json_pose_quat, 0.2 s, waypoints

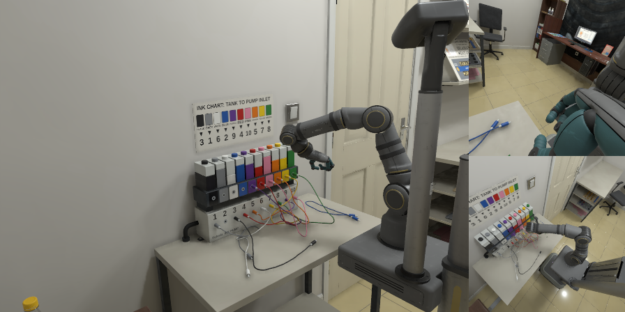R 396 4 259, 22 -41 -88, -88 -47 -1, 12, tips 15 22 90, 14 57 91, 5 37 62. Base. Camera -468 1041 696, 79 -56 -26, -59 -81 -5
{"arm": {"position": [0.396, 0.004, 0.259], "rotation": [0.121, 0.833, -0.499, 0.207], "gripper": 0.012, "thumb": [0.015, 0.022, 0.090], "index": [0.014, 0.057, 0.091], "middle": [0.005, 0.037, 0.062]}, "base": [0.000, 0.000, 0.000]}

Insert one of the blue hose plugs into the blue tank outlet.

{"arm": {"position": [0.394, -0.053, 0.239], "rotation": [0.146, 0.738, -0.635, 0.173], "gripper": 0.011, "thumb": [0.014, 0.022, 0.090], "index": [0.014, 0.057, 0.092]}}
